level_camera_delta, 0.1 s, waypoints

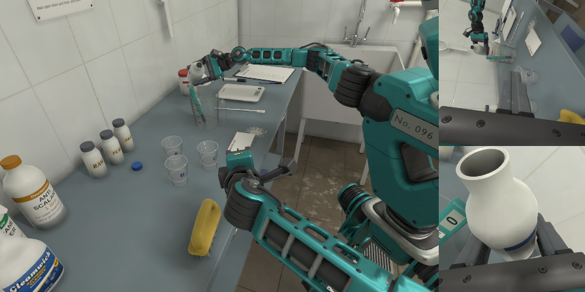R -136 402 1049, -94 34 5, -25 -76 60, 63. L 23 382 472, 1 30 95, 14 95 -30, 0. Camera 1469, -4 59 80, 100 7 0

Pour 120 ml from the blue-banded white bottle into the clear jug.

R500500501498500499494 L501500500500499500500
